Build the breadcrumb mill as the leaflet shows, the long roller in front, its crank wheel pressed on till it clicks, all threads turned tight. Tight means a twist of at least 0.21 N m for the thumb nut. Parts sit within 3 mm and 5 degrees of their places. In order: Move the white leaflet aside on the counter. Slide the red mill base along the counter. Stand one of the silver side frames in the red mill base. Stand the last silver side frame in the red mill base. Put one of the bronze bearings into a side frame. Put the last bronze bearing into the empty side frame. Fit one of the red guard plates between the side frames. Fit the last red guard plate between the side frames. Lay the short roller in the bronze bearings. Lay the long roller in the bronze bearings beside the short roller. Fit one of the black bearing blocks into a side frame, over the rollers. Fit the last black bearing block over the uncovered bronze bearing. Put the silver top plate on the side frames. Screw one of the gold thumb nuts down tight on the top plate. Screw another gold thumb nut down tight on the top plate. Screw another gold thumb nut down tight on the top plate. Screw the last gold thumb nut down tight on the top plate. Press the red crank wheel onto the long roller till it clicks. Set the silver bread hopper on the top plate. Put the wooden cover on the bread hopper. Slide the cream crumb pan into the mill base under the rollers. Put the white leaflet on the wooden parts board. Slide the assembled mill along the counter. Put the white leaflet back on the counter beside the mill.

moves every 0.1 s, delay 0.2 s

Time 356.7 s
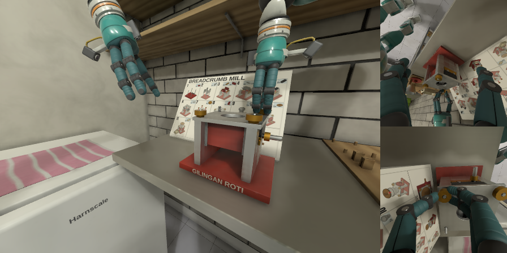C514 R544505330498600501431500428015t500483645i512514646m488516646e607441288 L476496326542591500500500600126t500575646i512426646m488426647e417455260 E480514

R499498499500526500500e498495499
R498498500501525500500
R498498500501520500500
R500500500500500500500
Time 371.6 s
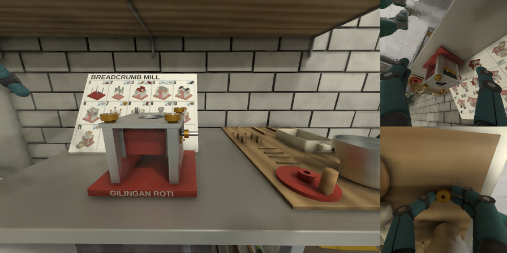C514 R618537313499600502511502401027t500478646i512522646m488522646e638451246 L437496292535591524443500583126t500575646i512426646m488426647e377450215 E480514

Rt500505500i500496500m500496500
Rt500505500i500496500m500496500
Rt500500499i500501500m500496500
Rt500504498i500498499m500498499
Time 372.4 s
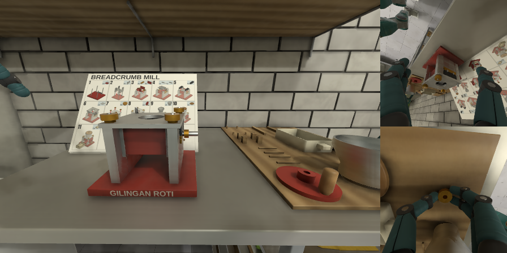C514 R618537313499600502511502401019t500483645i512520646m488519646e638451246 L437496292535591524444500583126t500575646i512426646m488426647e377450215 E480514

R499485500
R496473501500499500500
R492465501500497500500
R484458503500490500500
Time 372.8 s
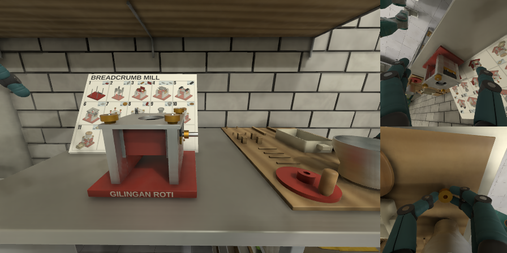C514 R617530313499600502512502401019t500483645i512519647m488519646e639453244 L437496292535591524444500583126t500575646i512426646m488426647e377450215 E480514

R474454504500481500500
R464455505500473500500t500508497i500494498m500494498
R457460506500468500500t500509497i500493498m500493498
R453465507500465500500t500510496i500492497m500492497
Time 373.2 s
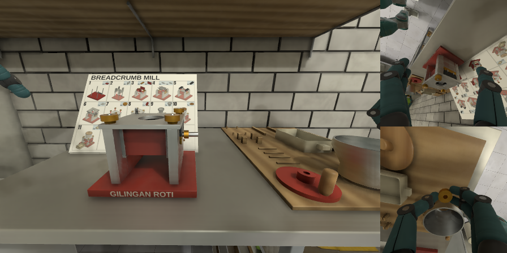C514 R607513314499600502536503407019t500483645i512519647m488519646e638451245 L437496292535591524444500583126t500575646i512426646m488426647e377450215 E480514

R450469507500463500500
R448474507500461499500i500491497m500491497
R445479507500460499500
R444484508499458500500
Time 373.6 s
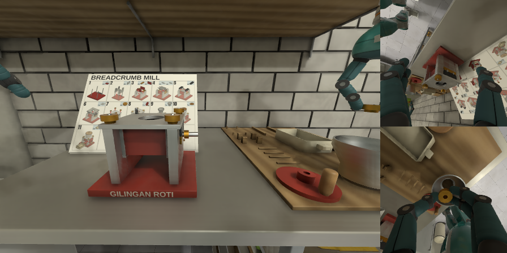C514 R583498318499600502584502446018t500483645i512519646m488518646e633447258 L437496292535591524443500583126t500575646i512426646m488426647e377450215 E480514

R443488508499456500500e470483537
R442491508500455500500
R441493508500455501500
R441497507500454500500
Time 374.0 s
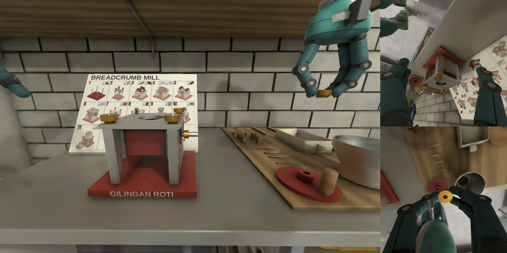C514 R561493320499600502600501500018t500483645i512519646m488518646e621440275 L437496292535591524443500583126t500575646i512426646m488426647e377450214 E480514

R441498507500454500500e459490532
R441500508500454500500e456492530
R441501508500454500500e454496528
R441503508500454500500e452500526
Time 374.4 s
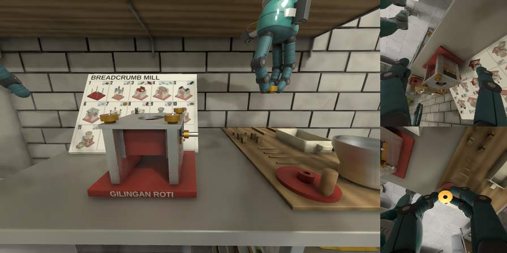C514 R532493324499600502572499570018t500483645i512519646m488518646e602436289 L437496292535591524443500582126t500575646i512426646m488426647e377450215 E480514

R441503507500455500500e449502523
R441504507500457500500e448505520
R441505507500458500500e446508517
R441505508500460500500e444510513
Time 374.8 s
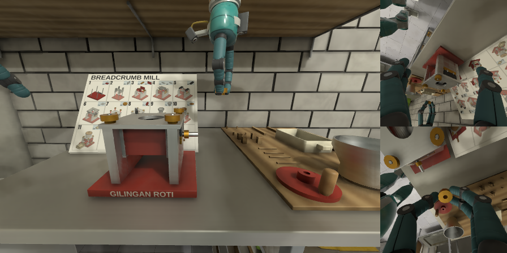C514 R510494327499600502521498598018t500483645i512519646m488518646e580437300 L437496292535591524443500582126t500575646i512426646m488426647e377450215 E480514

R441504508500462500500e443510508
R443504507500465500500e443510503
R444505506500468500500
R449503506500473501500
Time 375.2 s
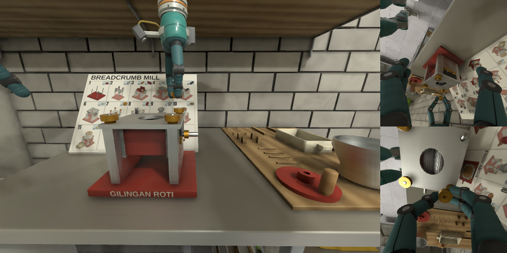C514 R482496330499600501460499592018t500483645i512519646m488518646e555441304 L437496292535591524443500582126t500575646i512426646m488426647e377450215 E480514

R457503505501478501500
R468504504501485500500
R480507503501491500500
R490507502
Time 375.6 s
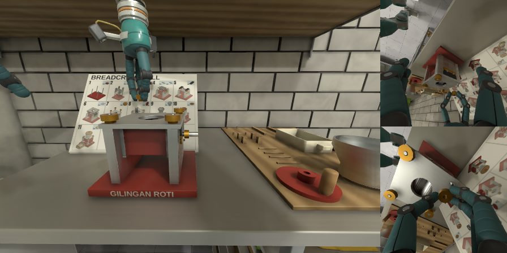C514 R465498332499600501436499577018t500483645i512519646m488518646e534446301 L437496292535591524443500582126t500575646i512426646m488426647e377450215 E480514

hold
R499500500500499500500
hold
hold
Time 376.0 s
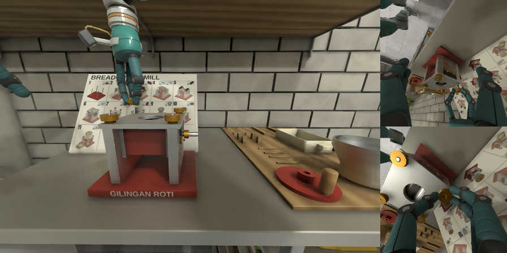C514 R463499333499600502434498575018t500483645i512519646m488518646e531448300 L437496292535591524444500583126t500575646i512426646m488426647e377450214 E480514

hold
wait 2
R501501501500501501500
R502502502500501502500
R503504503501500503500
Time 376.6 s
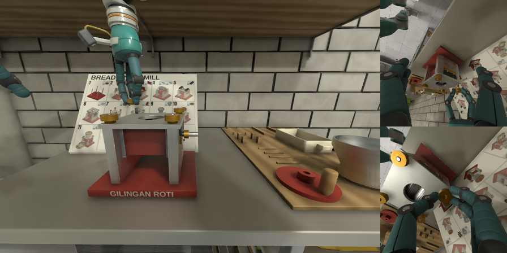C514 R463499333499600502434498575018t500483645i512519646m488518646e531448300 L437496292535591524443500583126t500575646i512426646m488426647e377450214 E480514

R503503503501500503500
R503502502
R501501501
R500503500
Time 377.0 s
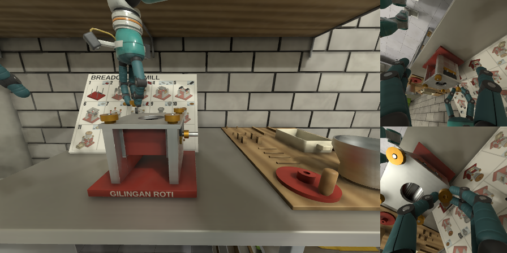C514 R464501334495600503435495576018t500483645i512519646m488518646e535448302 L437496292535591524444500583126t500575646i512426646m488426647e377450214 E480514

R499504500
R500505500
R500504500
R500504500
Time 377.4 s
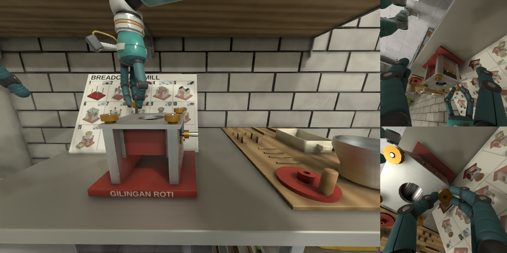C514 R464502334495600503435495575018t500483645i512519646m488518646e535449302 L437496292535591524443500582126t500575646i512426646m488426647e377450214 E480514

R500505500
R500505500
R500504500
hold
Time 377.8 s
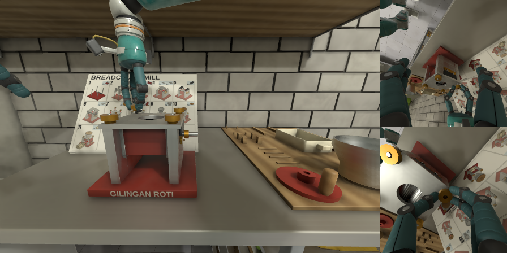C514 R464504334495600503435495575018t500483645i512519646m488518646e535450302 L437496292535591524443500583126t500575646i512426646m488426647e377450214 E480514

R501501500
hold
hold
R500501500499524501500t500510497i500490497m500491497
R500501500498548501500t500511496i500489496m500490497
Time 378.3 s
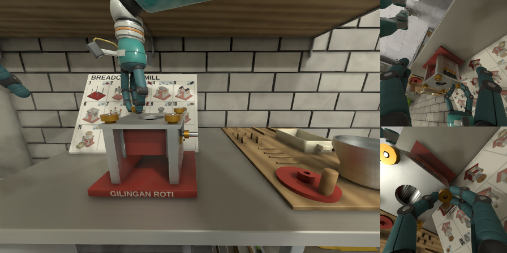C514 R464505334495600503437495578018t500483645i512519646m488518646e535450302 L437496292535591524443500583126t500575646i512426646m488426647e377450215 E480514

R500501500498557501500
R499501500499558501500e498493497
R500501500499559501500
R500501500498558501500
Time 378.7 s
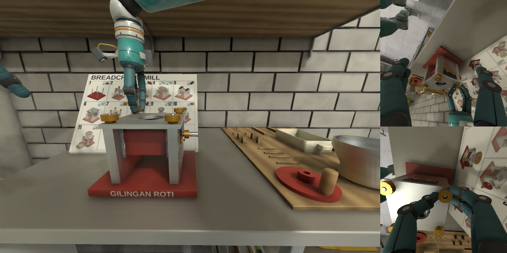C514 R464505334495600503504498600018t500483645i512519646m488518646e535448302 L437496292535591524444500583126t500575646i512426646m488426647e377450214 E480514

R500501501498558501500
R500501501498558501500
R500501501499558501500
R501501501499558501500e498492497
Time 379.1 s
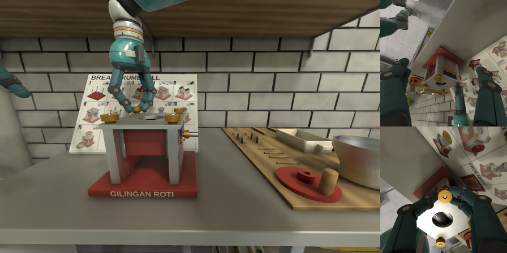C514 R463505334495600502578503563018t500483645i512518646m488517646e533447301 L437496292535591524444500583126t500575646i512426646m488426647e377450215 E480514

R501501501498558501500
R501501501498558501500
R501501501499558501500t500513495i500492497m500492497
R501501501499558501500
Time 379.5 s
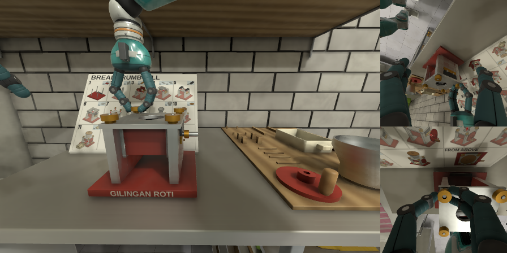C514 R463505335495600502598505483018t500482646i512518645m488517646e532444299 L437496292535591524443500583126t500575646i512426646m488426647e377450215 E480514

R502500501498558502500
R502500501498558502500
R502500501499558501500e498491495
R502500501499558500500
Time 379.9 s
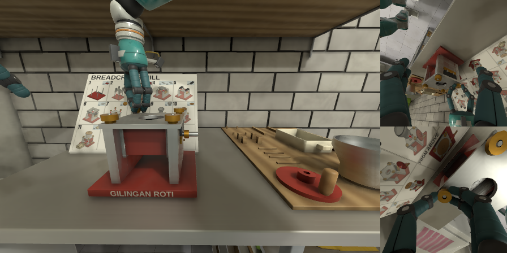C514 R464505335494600502552505414018t500482646i512517645m488517646e532442299 L437496292535591524444500583126t500575646i512426646m488426647e377450215 E480514

R502500501499558501500
R503500500498558502500
R503500500498558501500
R502500500498557501500
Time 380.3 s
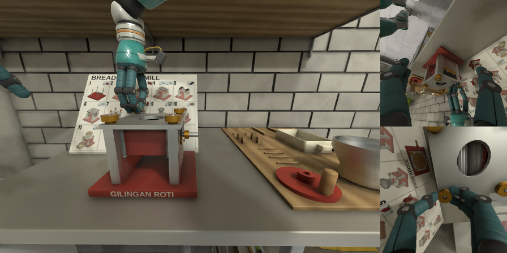C514 R464505335494600502459500409018t500483645i512518645m488518646e531439297 L437496292535591524444500583126t500575646i512426646m488426647e377450214 E480514

R502500500499557501500e496489493
R502500499499558501500
R502500499498558501500
R501500500498554501500
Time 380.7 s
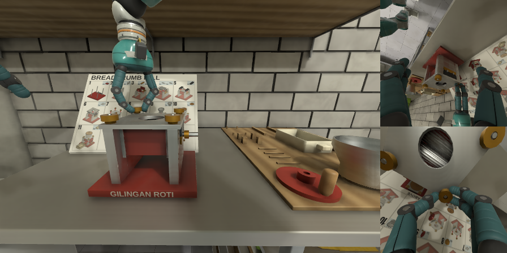C514 R464505335495600503405496470018t500484645i512519645m488519646e530435294 L437496292535591524443500583126t500575646i512426646m488426647e377450215 E480514

R501500500499534501500
hold
R501499501500502500500
hold
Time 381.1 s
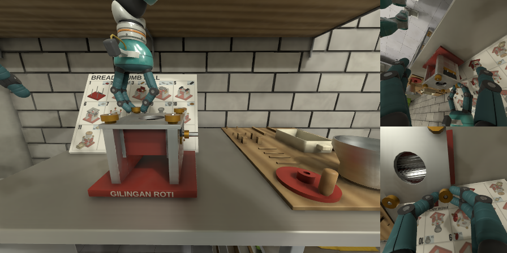C514 R464505334495600502401494511018t500484645i512519646m488519646e529433293 L437496292535590524444500583126t500575646i512426646m488426647e377450215 E480514

hold
R501499501500497500500t500508497i500492498m500492498
R501499501500494500500t500503499i500497499m500497499
R501498501501489500500t500499500i500501500m500501500
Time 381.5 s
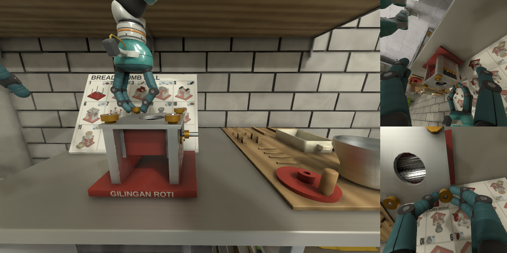C514 R464505334495600502401495510018t500484645i512519646m488519646e528433293 L437496292535591524444500583126t500575646i512426646m488426647e377450214 E480514

R500497501501481499500t500498500i500502500m500502500
R500497500501465499500t500496500i500502500m500503500
R500499500501451499500t500495500i500503500m500504500
R500500500501445499500t500493500m500505500
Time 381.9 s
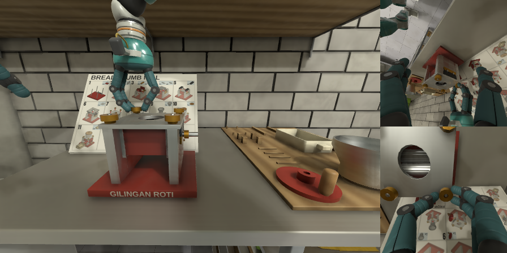C514 R465504335495600502405496470024t500481645i512522646m488522647e529434293 L437496292535591524443500583126t500575646i512426646m488426647e377450214 E480514

R499500500501443499500i500501500
R499499500501443499500m500501500
R499500500501443499500m500499500
R499500500501443499500t500499500
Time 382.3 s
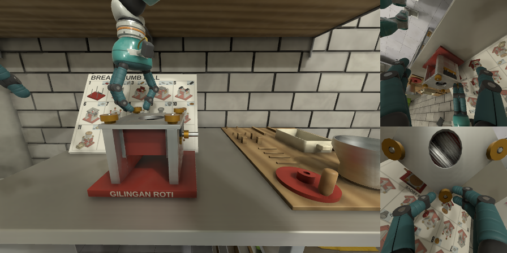C514 R464504335495600502449499414032t500475645i512524646m488526646e531437296 L437496292535591524443500582126t500575646i512426646m488426647e377450214 E480514

R500500500501442499500i500501500e501505502
R500500500501443499500
R499500499501443499500
R499502499501443499500
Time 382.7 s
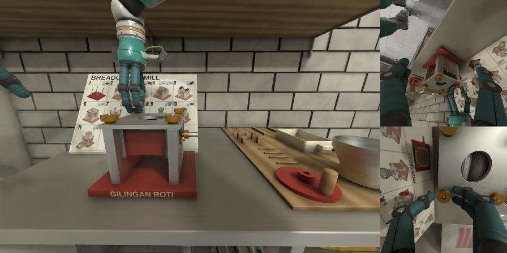C514 R464504335496600501540503408033t500475645i512525646m488525646e532440297 L437496292535591524444500583126t500575646i512426646m488426647e377450214 E480514

R499499500501443499500
R500499500501443499500
R500500500501442499500
R500500500501443499500
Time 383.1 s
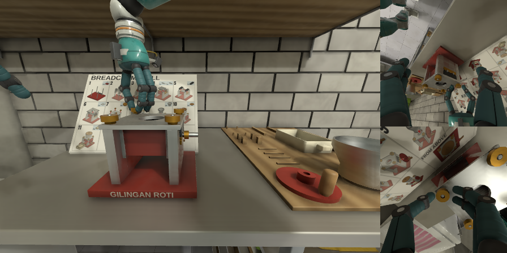C514 R464504334496600501591504459033t500475645i512525646m488525646e532444299 L437496292535591524444500583126t500575646i512426646m488426647e377450214 E480514

R500500500501443499500
R499500500500443499500
R500500500500443499500e500503502
R499500500500443500500
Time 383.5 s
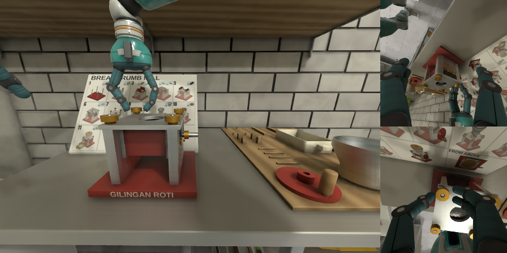C514 R464504335497600501591502541033t500475645i512525646m488525646e532446300 L437496292535591524444500583126t500575646i512426646m488426647e377450214 E480514

R499499500501443500500
R500499500501442500500
R500500500500443499500
R500500500500443499500
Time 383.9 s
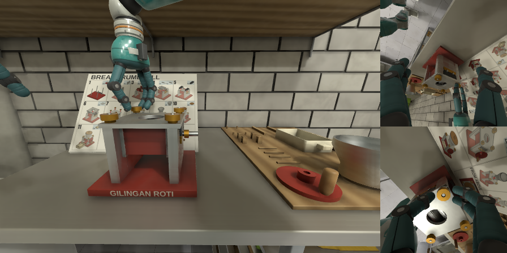C514 R464503335496600501519500598033t500475645i512525646m488525646e533448301 L437495292535591524443500582126t500575646i512426646m488426647e377450214 E480514

R499500500501443499500
R500501500501442499500
R500501500500447499500
R500501500500466500500
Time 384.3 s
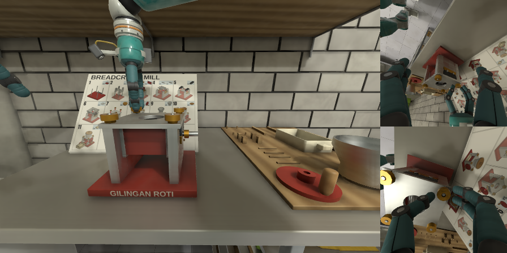C514 R464503335497600501440497580033t500475645i512525646m488525646e532450302 L437496292535591524443500583126t500575646i512426646m488426647e377450215 E480514

hold
R500500500500498500500
hold
hold
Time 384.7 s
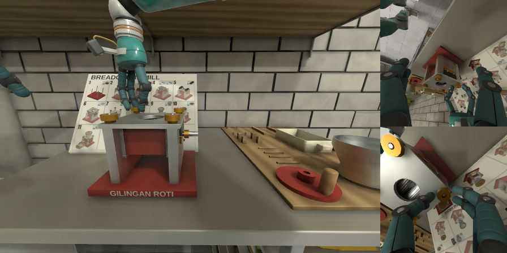C514 R464504335497600501425497566033t500475645i512525646m488525646e533451302 L437496292535591524444500583126t500575646i512426646m488426647e377450215 E480514

R500501500500502500500t500503500i500496500m500496500
R500502500500503500500t500504500m500495500
R500502500500503500500i500496500e499497498
R500500500500504500500t500504500i500496500m500495500e498497498
R499499500500504500500t500504500i500496500m500495500e499498499
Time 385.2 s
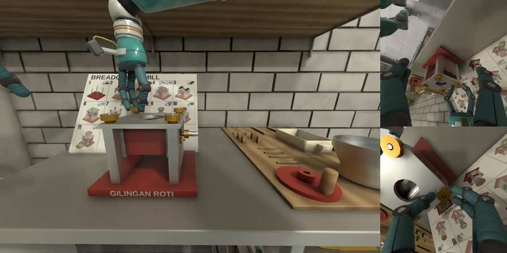C514 R464505335497600501427497568026t500478645i512522646m488521646e532451302 L437496292535591524444500583126t500575646i512426646m488426647e377450214 E480514

R500502500499503500500t500504500i500496500m500495500
R500501500500503500500t500499500i500496500m500495500
R500499500500505500500t500501500i500500501m500499500
R500500500500510500500t500506498i500497499m500497499
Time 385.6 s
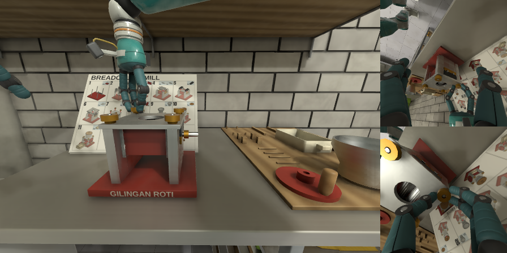C514 R464504335497600501431497572020t500480646i512518647m488517647e532450301 L437496292535591524443500582126t500575646i512426646m488426647e377450214 E480514

R500500500500518500500t500511496i500494497m500494497
R500500500500534500500t500514495i500491496m500491496
R500500500500548501500
R500499500500555501500i500491497m500491497
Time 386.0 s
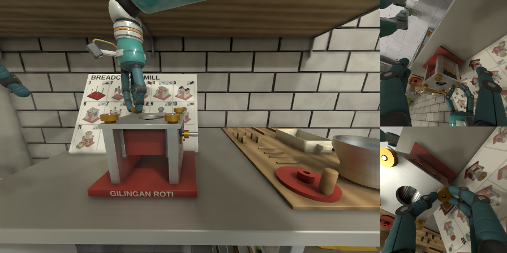C514 R464504335497600501455498589018t500481645i512517646m488515646e532450301 L437496292535591524443500583126t500575646i512426646m488426647e377450215 E480514

R500499501500557500500
R500499501499557500500
R500499501500557501500
R501499501500557501500e500492497
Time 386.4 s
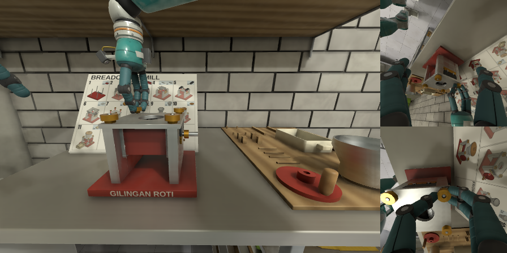C514 R464504335497600501524500597018t500481645i512517646m488515646e532449301 L437496292535591524443500583126t500575646i512426646m488426647e377450215 E480514

R501499501500557500500
R501499501500557500500
R501500501500558500500
R501500501500557500500
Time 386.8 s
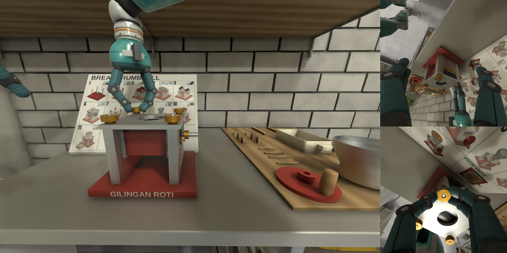C514 R464505335497600501588502547018t500481645i512517646m488515646e531446300 L437496292535591524444500583126t500575646i512426646m488426647e377450214 E480514

R501499501500557500500
R501499501500557501500
R501500501500557501500
R502500501499557500500e498491496
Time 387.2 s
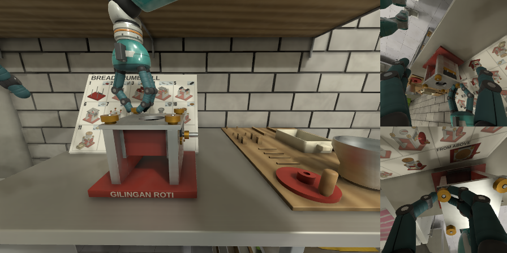C514 R464505335497600501594503465018t500481645i512517646m488515646e531444299 L437496292535591524444500583126t500575646i512426646m488426647e377450214 E480514

R502499500499557500500
R502499500500557500500
R502499500500557500500
R502500500499557500500
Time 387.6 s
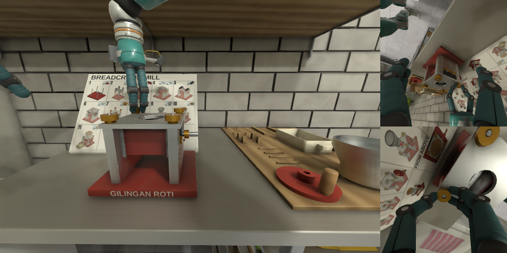C514 R464504335497600501536502407018t500481645i512517646m488515646e530441297 L437496292535591524443500582126t500575646i512426646m488426647e377450215 E480514

R501499500499557500500
R501499500500557500500
R501499500500557500500
R501499500499557500500
